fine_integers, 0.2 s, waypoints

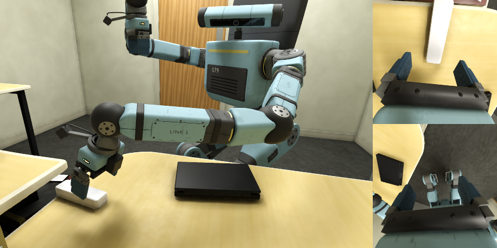R 576 18 377, 0 0 -100, 0 -100 0, 94. L 809 319 78, 21 -27 -94, -80 -60 0, 94. Camera 865 817 387, -50 -80 -33, -85 53 3
57599,1780,37723,31416,2,4,9400,80902,31947,7835,26355,-13262,4678,9400

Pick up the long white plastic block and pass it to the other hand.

57612,1797,37710,31417,12,4,9400,81673,31438,4968,26363,-13244,4660,9400
